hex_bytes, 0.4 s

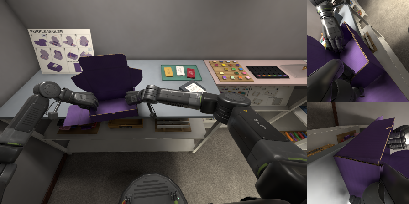R -108 538 460, -4 69 72, -97 15 -20, 21, tips 15 28 124, 20 64 125, 4 63 125, -13 64 122, -27 67 109. L -332 525 378, -10 97 23, -98 -5 -21, 0, tips 16 -43 123, 19 -55 126, 5 -45 122, -13 -47 122, -27 -49 109. Base. Head -5 47. Camera 1341, 1 77 63, 100 -1 0

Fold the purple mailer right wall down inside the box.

7DA7DD7FD89279A757B6D7FE7D57FF80B82E80080083280080082F80080182E8007F780282A800800800FF07F580D8127FE8037F37FF80E807800800800800800800800800800800800
